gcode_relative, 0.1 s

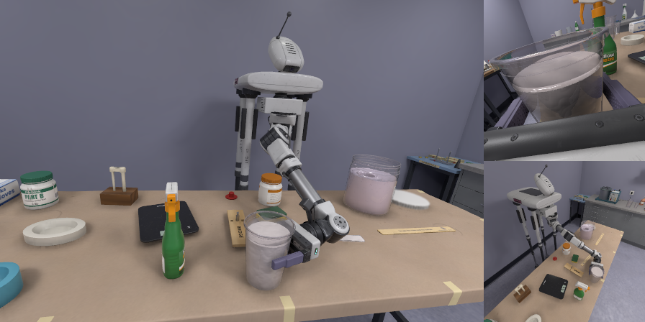R 941 -253 84, 30 -95 -2, -95 -30 -1, 97. Base. Camera 1370 -392 421, -95 16 -28, 15 99 6

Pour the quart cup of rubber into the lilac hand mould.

G91 G1 X0.4 Y0.7 Z5.0 A0.0 B0.0 C0.0 S93.1
